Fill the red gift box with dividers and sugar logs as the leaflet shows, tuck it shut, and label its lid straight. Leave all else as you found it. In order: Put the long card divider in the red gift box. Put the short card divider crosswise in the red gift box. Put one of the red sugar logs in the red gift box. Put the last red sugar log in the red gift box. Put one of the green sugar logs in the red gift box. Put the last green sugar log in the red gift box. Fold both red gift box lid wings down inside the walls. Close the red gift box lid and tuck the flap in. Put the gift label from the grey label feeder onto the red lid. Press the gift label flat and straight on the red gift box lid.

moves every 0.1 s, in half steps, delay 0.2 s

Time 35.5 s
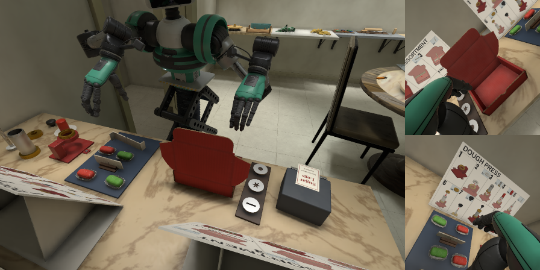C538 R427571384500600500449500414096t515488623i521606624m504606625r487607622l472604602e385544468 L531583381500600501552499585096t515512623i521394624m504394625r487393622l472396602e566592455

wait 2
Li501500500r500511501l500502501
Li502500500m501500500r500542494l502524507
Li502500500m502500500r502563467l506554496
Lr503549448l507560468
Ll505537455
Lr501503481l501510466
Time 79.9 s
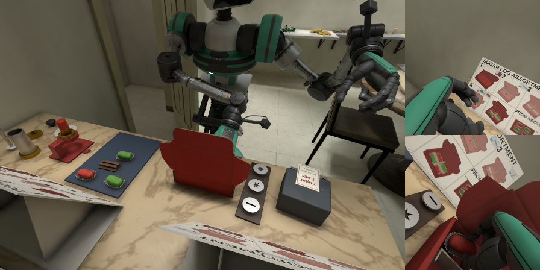C538 R512613349469593482479475406012t515527625i515565625m507544566r490542558l479541553e469561439 L584551344431562461451500587034t515478624i524429626m506429625r490460566l479461560e631582440

R500510500t501504499i501496499m500500502r500500502l500500502
Rt500501500i500500499m499499505l501499504
Rt500498500i500503500m499501504r500497504l500500503
Rm500501504r500498504l500500502
Rm500500502l500500502
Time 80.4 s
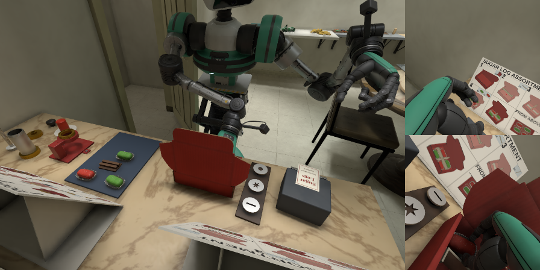C538 R512615349469593481479474406013t515527625i515567625m506544570r490541562l479540557e470562439 L584551344431562461451500587034t515478624i524429626m506429625r490460566l479461560e631582440

Rm500500502r500500502
hold
Rm500500502r500501501l500499501
Rr500501501
Rm500499501
R499498502
R501488503l501500500
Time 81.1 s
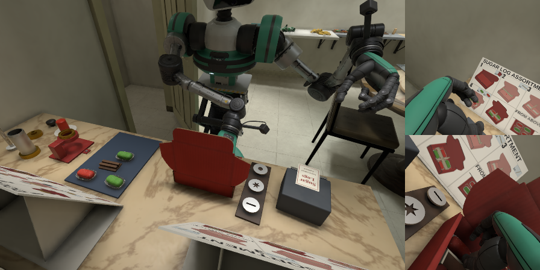C538 R512615349469593481479474406015t515526624i515568625m506544574r490540566l478539559e470562439 L584551344431562461451500587034t515478624i524429626m506429625r490460566l479461560e631582440

R500474504
R494458508501500498500
R484448515
R462452531501500494500
R443466549502500490500e407488517
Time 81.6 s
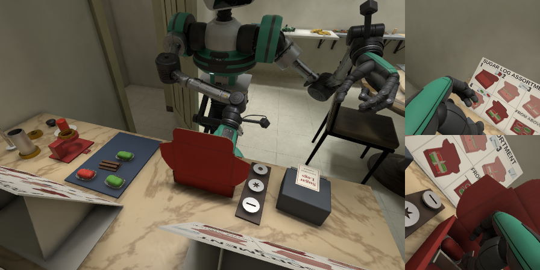C538 R511607350470594481479474406015t515526624i515568625m506543574r490540566l479539560e465560439 L584551344431561461451500587034t515478624i524429626m506429625r490460566l479461560e631582440

R422480559503500488500e389492531
R413488566506500487500e388498543
R407492563507502485500e389504555
R405494558507502485500e397502563
R400494551504500486500e404500570
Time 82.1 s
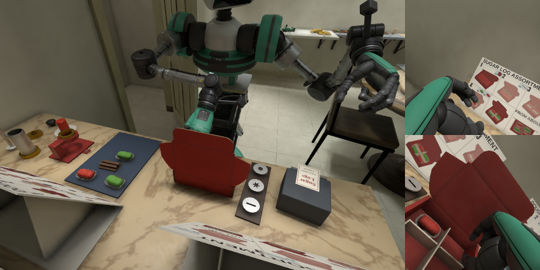C538 R492602365480597483477479405015t515526624i515568625m506543574r490540566l479539560e438558448 L584551344431561461451500587034t515478624i524429626m506429625r490460566l479461560e631582440

R396496545504500486500e410496577
R392496534506502487500
R393496522506502487500
R395494498504500486500
R395496479505500485500
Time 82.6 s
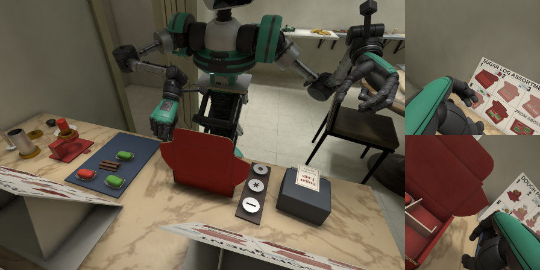C538 R465600375492599487474485405015t515526624i515568625m506543574r490540566l479539560e416558467 L584551344431561461451500587034t515478624i524429626m506429625r490460566l479461560e631582440

R394496467505500485500e480486530
R395496461504500486500e487486518
R394500463501502487500e493492510
R395506465502502486500t500499500e497496503
R392512471502500486500
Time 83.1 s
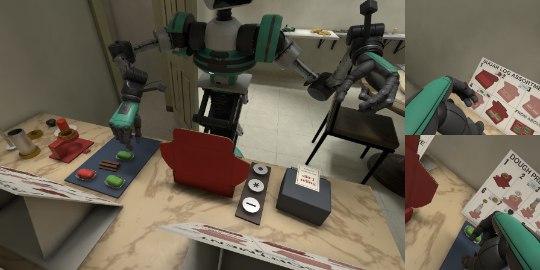C538 R438600367505599491472492404015t515526624i515568625m506543574r490540566l479539560e410555475 L584551344431562461451500587034t515478624i524429626m506429625r490460566l479461560e631582440

R392518472501500487500
R393522475503502488500
R396524477503502488500
R406532479502500492500
R418542482501500494500
